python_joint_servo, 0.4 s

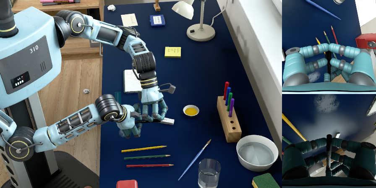R joints 39 -11 -50 80 44 -80 -65, 421 210 84, 0 60 -80, -57 66 49, 3, tips 19 -9 107, 19 10 107, -19 9 107, -19 -10 108. L joints 16 54 -17 123 -124 75 -29, 499 234 116, 50 -28 -82, 27 -85 46, 0, tips 19 6 108, 19 -6 108, -19 -11 108, -19 10 107. Torso joints 615. Camera 1162 -536 1150, -52 54 -66, 74 67 -4
right.servo_j([0.679, -0.194, -0.876, 1.401, 0.769, -1.404, -1.142])
right.gripper.move(0.003)
right.move_thumb(0.019, -0.009, 0.107)
right.move_index(0.019, 0.010, 0.107)
right.move_middle(-0.019, 0.009, 0.107)
right.move_ring(-0.019, -0.010, 0.108)
left.servo_j([0.275, 0.947, -0.293, 2.138, -2.159, 1.305, -0.506])
left.gripper.move(0.000)
left.move_thumb(0.019, 0.006, 0.108)
left.move_index(0.019, -0.006, 0.108)
left.move_middle(-0.019, -0.011, 0.108)
left.move_ring(-0.019, 0.010, 0.107)
torso.move(0.615)

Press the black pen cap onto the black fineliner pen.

right.servo_j([0.679, -0.192, -0.878, 1.406, 0.767, -1.405, -1.144])
right.gripper.move(0.005)
right.move_thumb(0.019, -0.011, 0.107)
right.move_index(0.019, 0.012, 0.107)
right.move_middle(-0.019, 0.011, 0.108)
right.move_ring(-0.019, -0.013, 0.108)
left.servo_j([0.274, 0.945, -0.294, 2.137, -2.164, 1.300, -0.506])
left.move_thumb(0.019, 0.004, 0.107)
left.move_index(0.019, -0.004, 0.107)
left.move_middle(-0.019, -0.009, 0.107)
left.move_ring(-0.019, 0.008, 0.106)
